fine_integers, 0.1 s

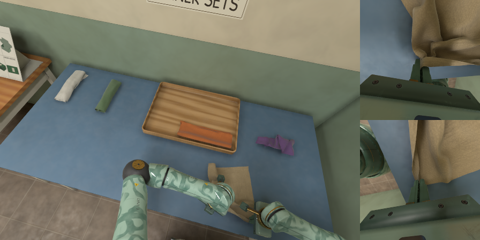R 337 -130 18, 0 0 -100, 100 0 0, 2. L 351 60 27, 0 0 -100, -34 -94 0, 3. Base. Camera 211 201 874, 53 8 -85, 23 -97 5
33723,-12961,1834,22227,22158,35,215,35145,5966,2660,30941,-5428,78,292,0,0,0

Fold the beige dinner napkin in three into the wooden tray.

33448,-12938,1790,22221,22157,33,385,34854,5942,2616,30940,-5424,80,579,9,9,4
